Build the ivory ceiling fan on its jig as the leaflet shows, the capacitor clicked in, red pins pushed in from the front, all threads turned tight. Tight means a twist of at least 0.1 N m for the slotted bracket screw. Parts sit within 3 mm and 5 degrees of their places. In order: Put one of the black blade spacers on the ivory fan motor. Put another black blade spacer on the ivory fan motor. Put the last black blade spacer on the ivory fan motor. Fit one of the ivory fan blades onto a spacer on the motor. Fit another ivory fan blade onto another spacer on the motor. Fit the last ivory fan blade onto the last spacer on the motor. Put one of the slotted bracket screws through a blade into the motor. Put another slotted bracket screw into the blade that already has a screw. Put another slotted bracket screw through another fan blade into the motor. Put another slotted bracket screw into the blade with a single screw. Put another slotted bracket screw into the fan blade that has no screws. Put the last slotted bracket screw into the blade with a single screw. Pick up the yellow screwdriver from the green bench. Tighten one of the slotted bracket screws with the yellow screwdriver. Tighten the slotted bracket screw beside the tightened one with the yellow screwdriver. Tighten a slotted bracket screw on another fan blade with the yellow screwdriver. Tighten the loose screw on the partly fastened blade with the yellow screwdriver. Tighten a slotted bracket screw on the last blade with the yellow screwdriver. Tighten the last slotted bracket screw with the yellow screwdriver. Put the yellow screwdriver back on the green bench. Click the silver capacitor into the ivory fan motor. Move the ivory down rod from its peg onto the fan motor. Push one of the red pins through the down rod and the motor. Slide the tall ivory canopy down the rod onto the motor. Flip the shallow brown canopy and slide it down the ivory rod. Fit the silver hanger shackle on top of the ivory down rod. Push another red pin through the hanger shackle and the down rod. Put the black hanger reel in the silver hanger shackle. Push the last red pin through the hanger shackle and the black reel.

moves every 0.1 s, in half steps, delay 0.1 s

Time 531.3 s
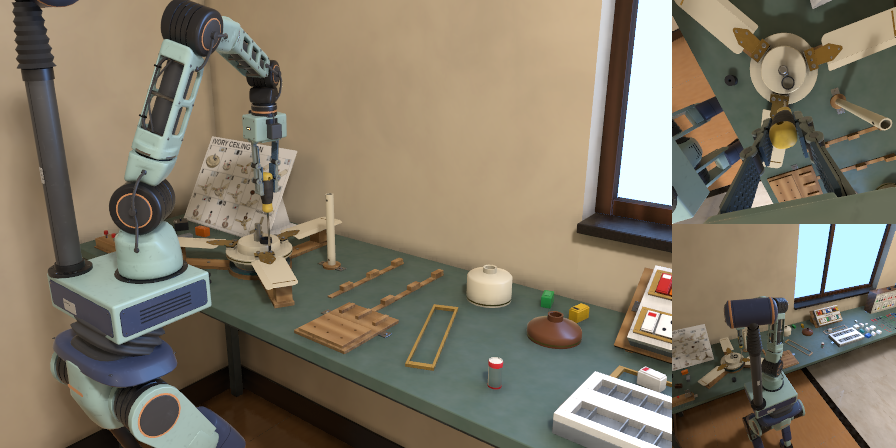C518 R454608664497600504587501550031e430508582

R498502499498612499500e462490511
R500502500498610499500
R500502500500610500500
R497502501500610500500
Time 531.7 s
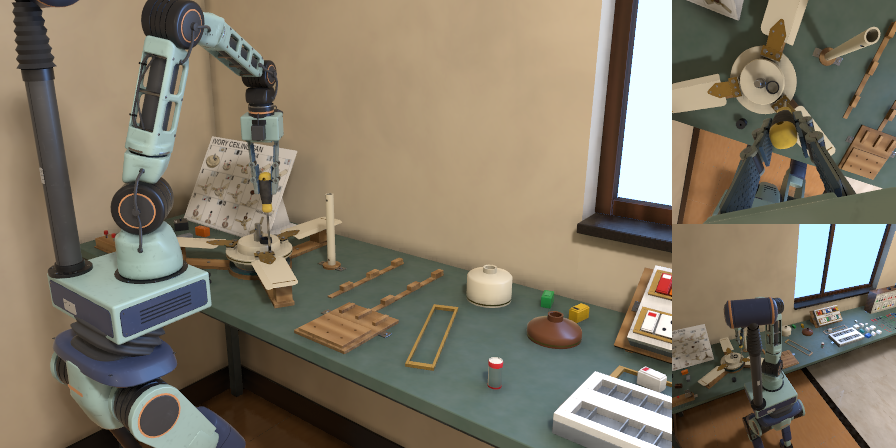C518 R453608664499600505597502478031e424506584

R497502501498610499500
R499502502500612500500
R502502501500610500500
R501502503500610500500
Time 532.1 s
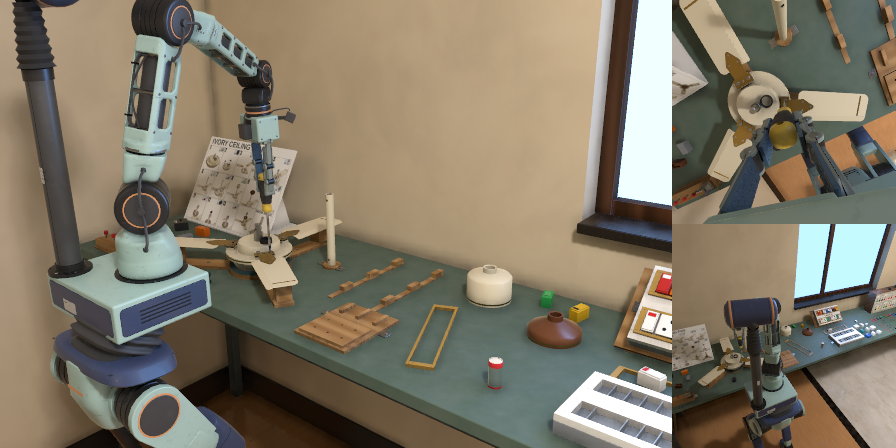C518 R453608664503600504538502408031e419505586

R501502503500610500500
R502502501500612500500
R502502501500610500500e507502507
R502502501500612500500
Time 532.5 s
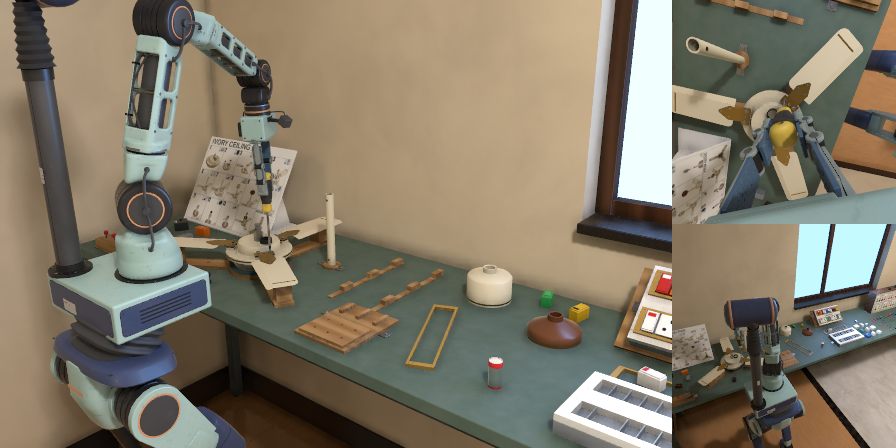C518 R453608664504600500456502410031e419506588

R502502501500612500500
R502502501500610500500
R502502501500612500500
R502502501500612500500
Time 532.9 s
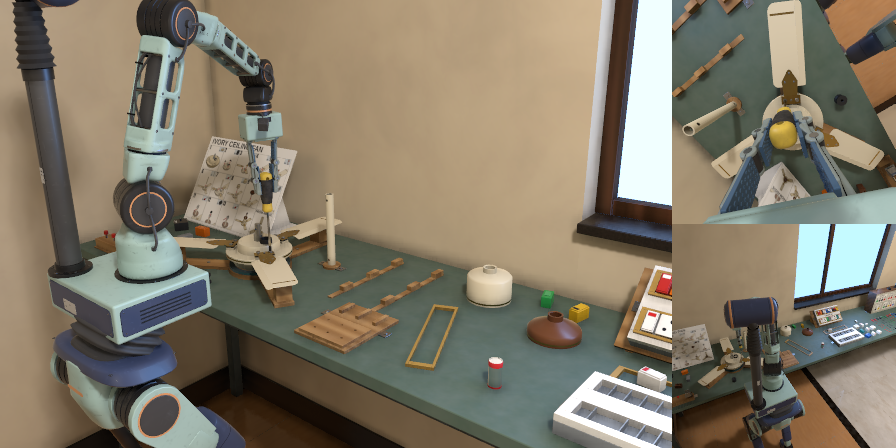C518 R453608665502600498404501473031e420506591

R502502501500602500500
R502502501500564500500
hold
hold
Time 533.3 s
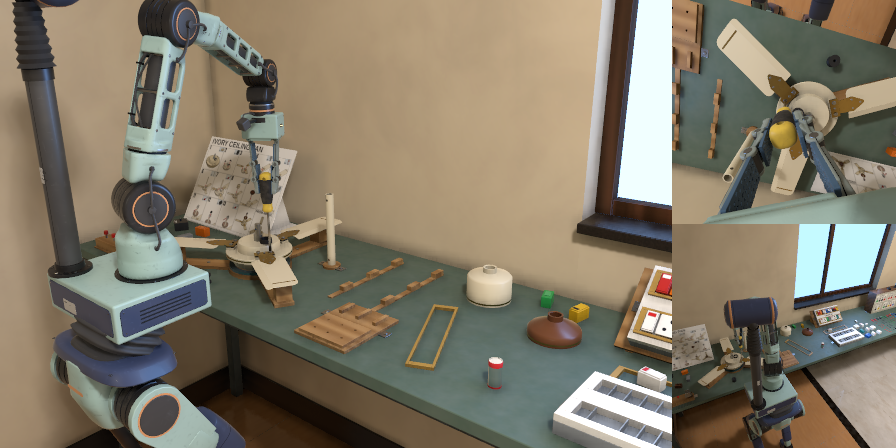C518 R453608665500600497403500523031e420506592

hold
R500496500
R500492500501492498500
R498492499501452498500
R497496501500410500500e504498491
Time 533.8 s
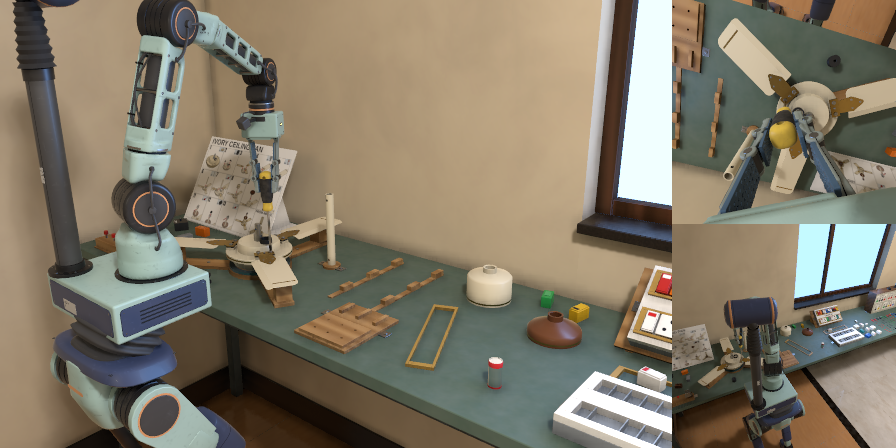C518 R453607665501600498400501508031e419506591

R497500501500392500500
R498500499500390500500
R497498498500390500500
R498498499500390500500
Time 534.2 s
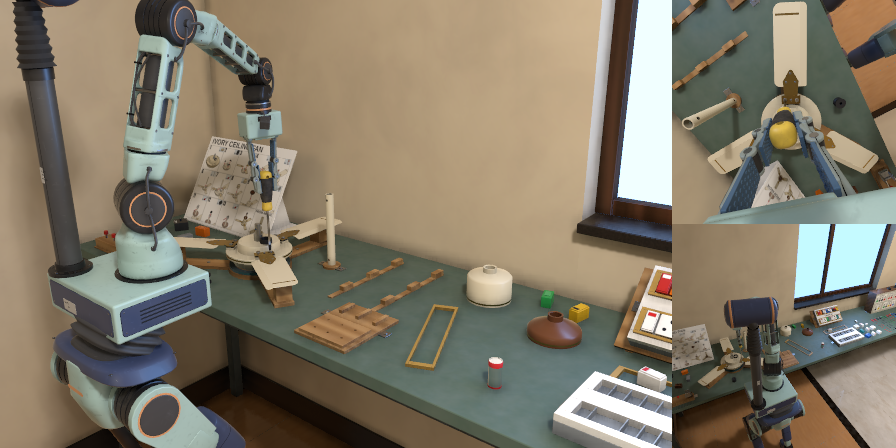C518 R453607664503600499427502432031e419506589

R501500498500390500500
R499500497500392500500
R498500499500390500500e503500488
R501500498498388499500
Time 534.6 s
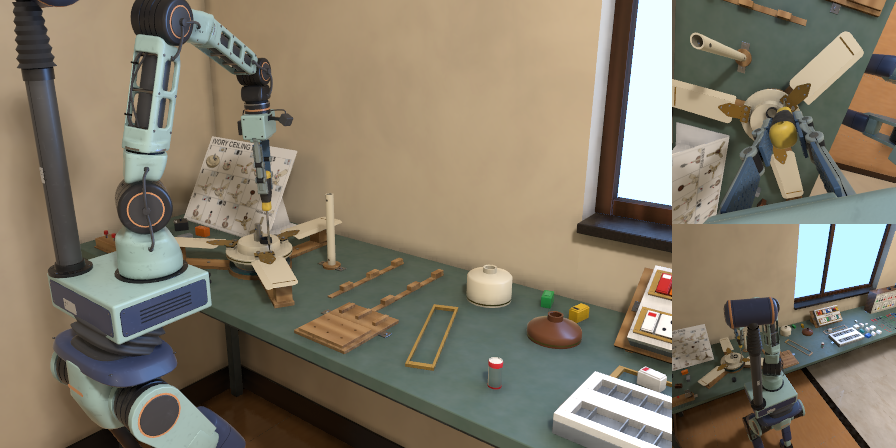C518 R452607664503600502502502400031e418505587

R502500497498390499500
R500500500500388500500
R501500498500388500500
R501500498500388500500e517502492
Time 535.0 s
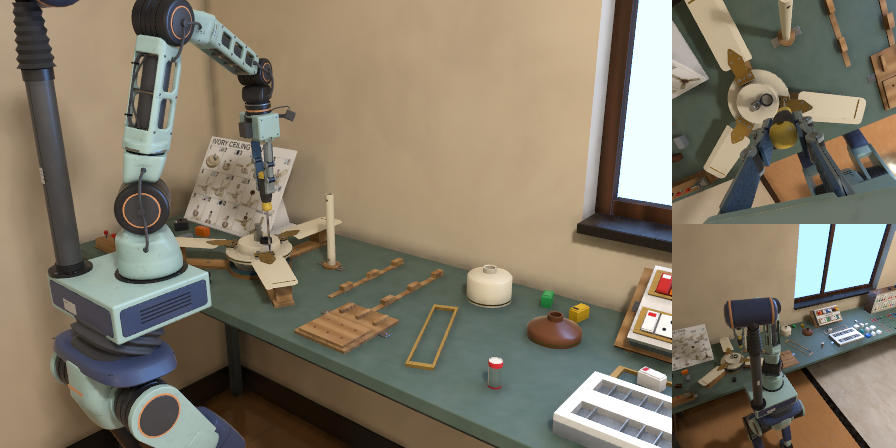C518 R453607664501600504577502436031e419505586

R501500498500390500500
R503498499500390500500
R502498501500390500500
R502500501500390500500e542510491
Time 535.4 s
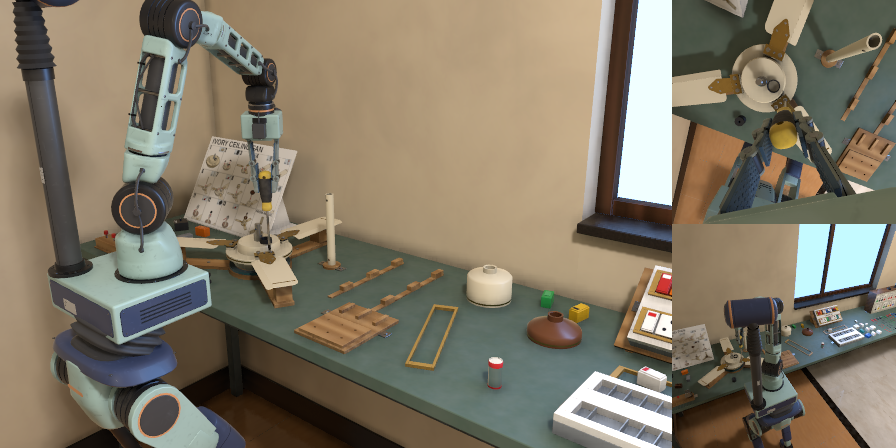C518 R453607664498600504599501514031e424506584

R503500502500388500500
R504500501500390500500
R502500501500390500500
R499500502500390500500e557524489
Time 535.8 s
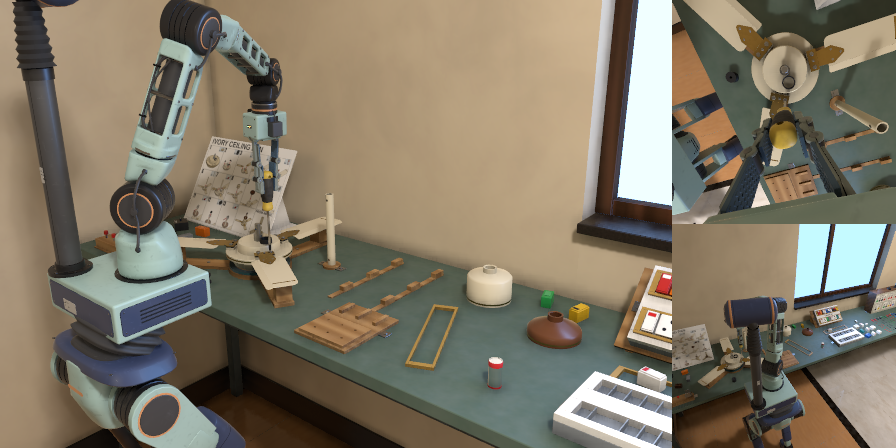C518 R454607664496600501556501583031e435510582

R501500503500388500500
R501500503500390500500
R499500502500390500500
R499500502500390500500
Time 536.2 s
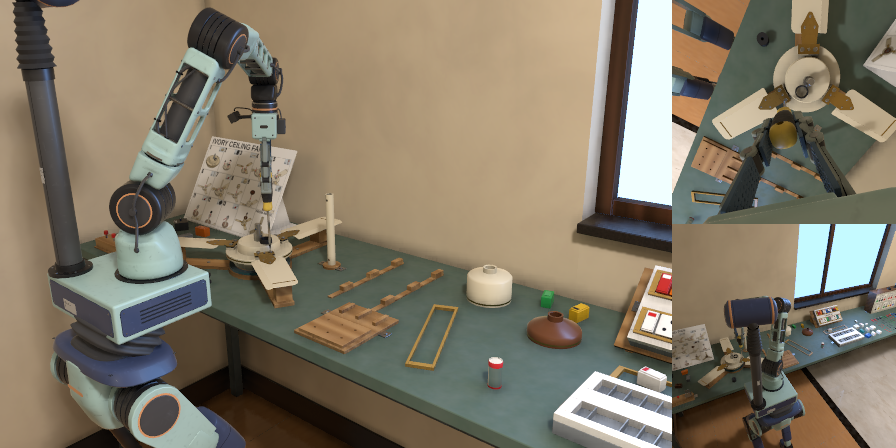C518 R454607664497600498474501597031e448516581

R499500502500390500500
R499500502500390500500
R497500501500390500500e557546497
R497500501500398500500
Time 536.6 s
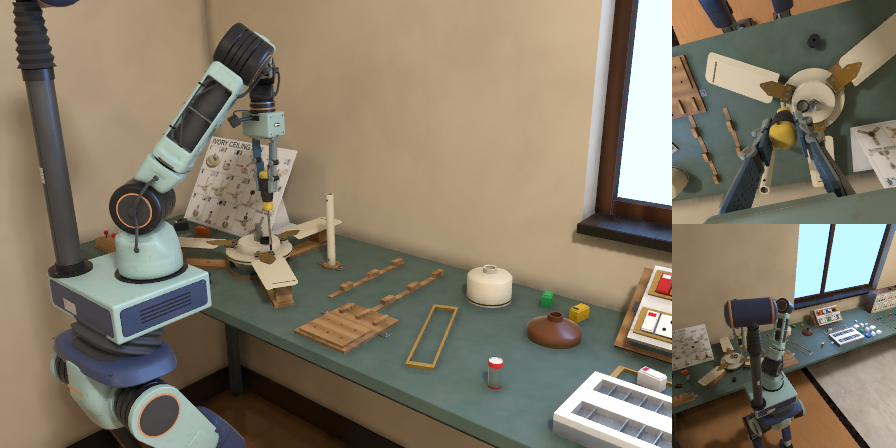C518 R453607664500600497411501545031e460525580

R500504500500436500500
R498508499499478502500
hold
R500504500500500500500
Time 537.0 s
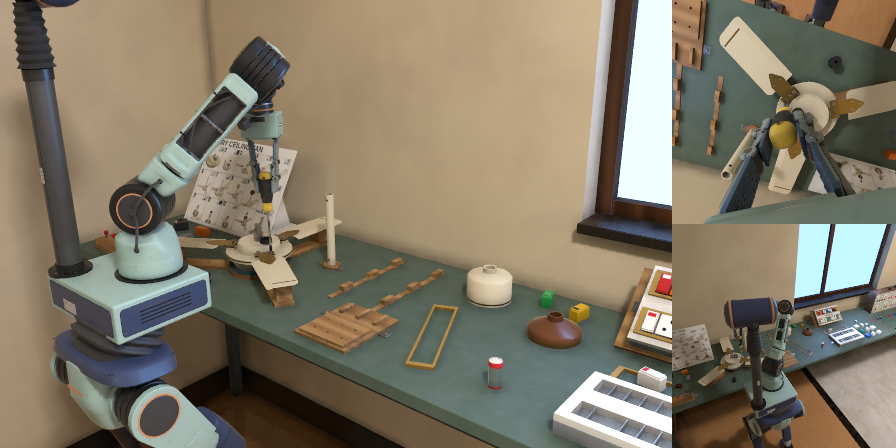C518 R453608664501600497402501518031e464529580

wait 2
R498500499
R497494498
R498494496
hold
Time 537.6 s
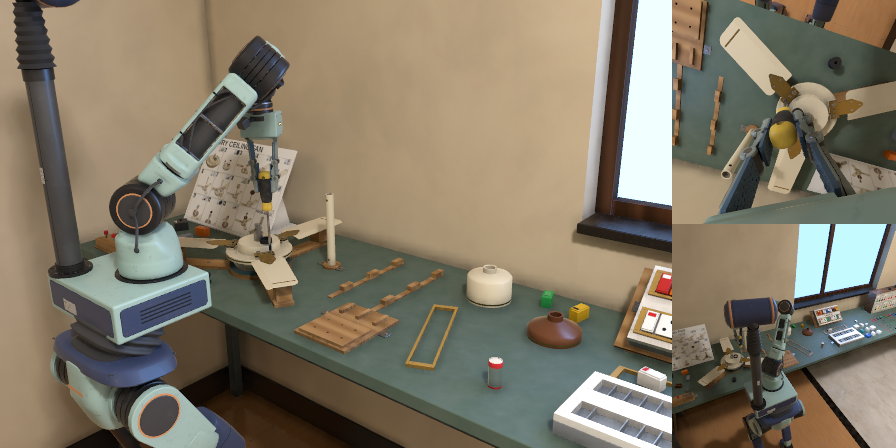C518 R453607664501600497402501518031e464528580

R500504500
R499508502
hold
R500504500
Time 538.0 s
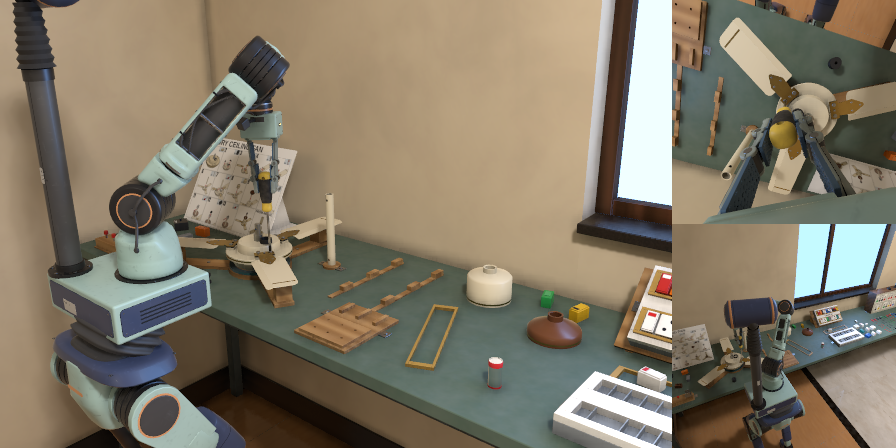C518 R453608664501600497402501518031e464528580

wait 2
R500498500
R500496500
R500500500
R500506500
